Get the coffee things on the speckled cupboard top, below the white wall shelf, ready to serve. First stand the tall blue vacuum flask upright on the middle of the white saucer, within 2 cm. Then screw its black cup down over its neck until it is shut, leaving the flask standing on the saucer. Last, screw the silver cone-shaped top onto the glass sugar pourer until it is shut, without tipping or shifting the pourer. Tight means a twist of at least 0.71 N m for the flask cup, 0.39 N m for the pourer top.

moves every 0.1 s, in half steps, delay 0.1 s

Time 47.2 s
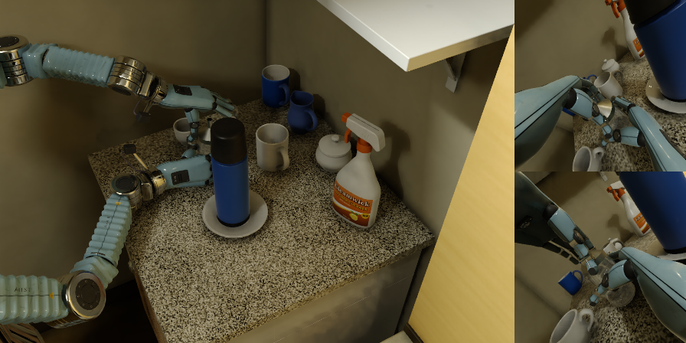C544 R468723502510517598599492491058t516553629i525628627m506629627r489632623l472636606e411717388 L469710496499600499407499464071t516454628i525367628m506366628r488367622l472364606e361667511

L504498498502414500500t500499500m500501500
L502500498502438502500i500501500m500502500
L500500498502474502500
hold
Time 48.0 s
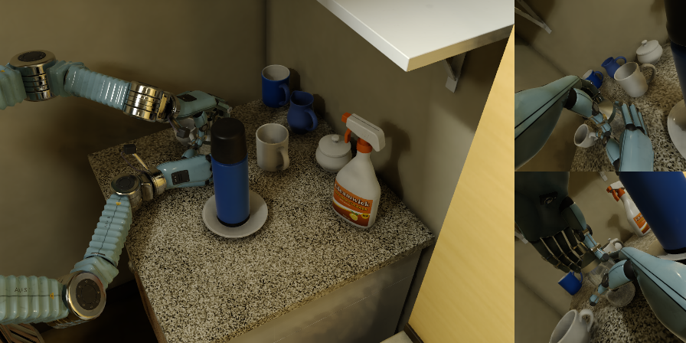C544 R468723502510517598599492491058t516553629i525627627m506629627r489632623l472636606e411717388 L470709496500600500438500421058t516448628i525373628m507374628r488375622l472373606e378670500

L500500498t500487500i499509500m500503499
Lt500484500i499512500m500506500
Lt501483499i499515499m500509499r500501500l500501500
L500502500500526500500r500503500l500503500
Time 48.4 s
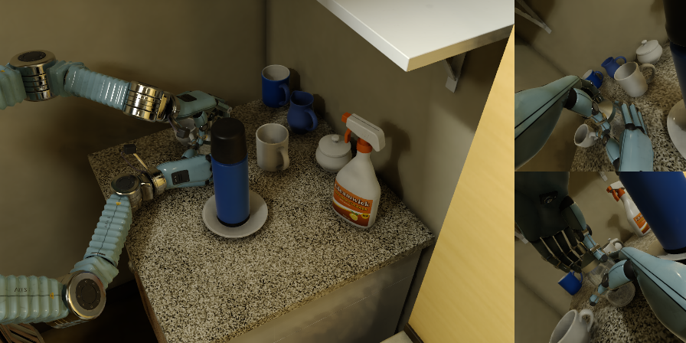C544 R468723502510517598599492491058t516553629i525628627m506629627r489632623l472636606e411717388 L470709496500600500438500421055t516444628i525372628m507372627r488375623l472373606e378670500

L500502502500564500500e432492552
L498504504498586500500
L498504502498590500500
L498504500500584500500
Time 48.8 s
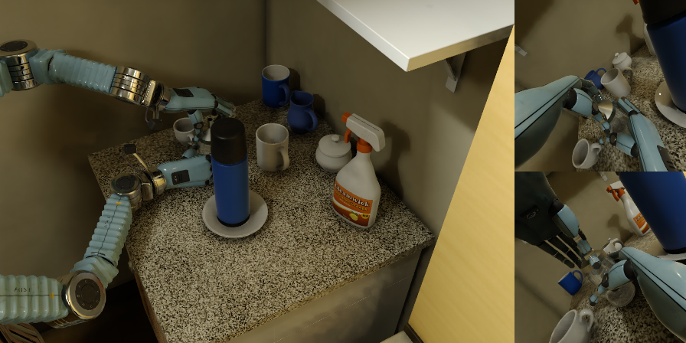C544 R468723502510517598599492491058t516553629i525628627m506629627r489632623l472636606e411717388 L470709496499600500412499452055t516445628i525373627m507373627r488378623l472376606e366668508

L498504500500574500500e465478519
L498504502498568500500
L500502502498566500500
L502502504498566500500
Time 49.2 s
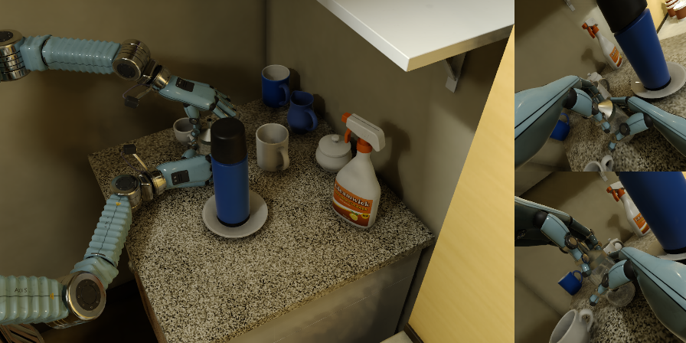C544 R468723502510517598599492491058t516553629i525627627m506629627r489632623l472636606e411718388 L469709497499600501401499515055t516444628i525373627m507373627r488378623l472376606e359665513

L502502502498564500500
L500502500500558500500
L502502500500554500500
L502502500500548500500
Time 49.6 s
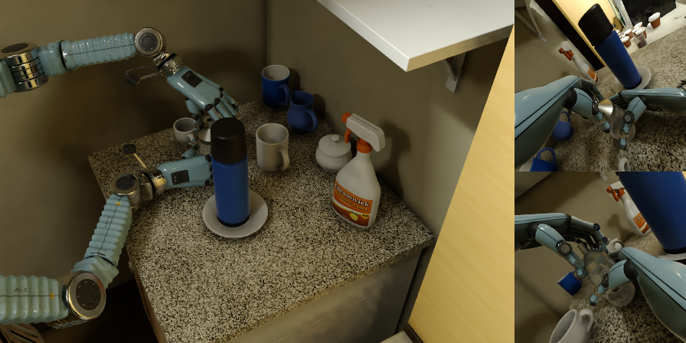C544 R468723502510517598599492491058t516553629i525627627m506629627r489632623l472636606e411717388 L470710497500600500419500558055t516444628i525373627m507373627r488378623l472376606e368669507

L500500498502528500500
L500500498502510500500
hold
hold
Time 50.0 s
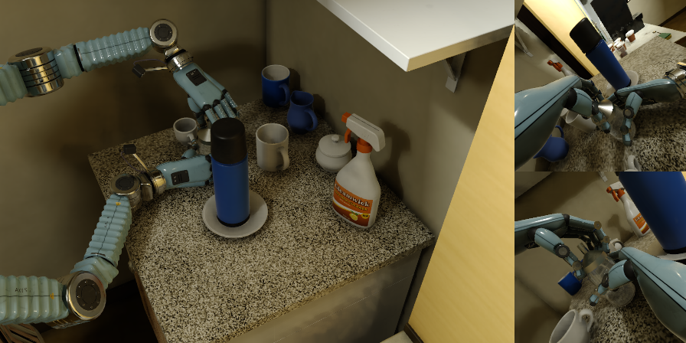C544 R468723502511517598599492491058t516553629i525627627m506629627r489632623l472636606e411718388 L470710497501600499431501572055t516444628i525373627m507373627r488378623l472376606e378667500

Lt501489500i499511500m500506500
Lt500497500i500503500m500502500
Lt500501500i500499500m500499500r500499500l500499500
Lt500503500i500496500m500497500r500496500l500496500
Lt500506500i500495500m500495500r500493500l500493500
Lt501509500i500493500m500493500r500489500l500490500
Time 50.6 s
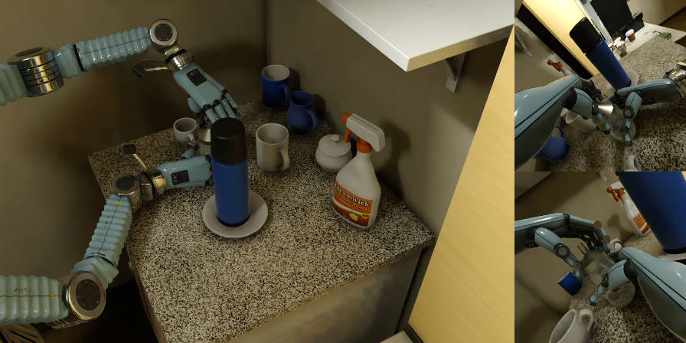C544 R468723501510517598599492491058t516553629i525627627m506629627r489632623l472636606e411718388 L470710497500600500430500572058t515446628i525371627m506372627r488378623l472375606e378667500

Li500498500m500496500l500492500
L500500500m500499500
L500500500500494500500m500501500
L500500502500474502500
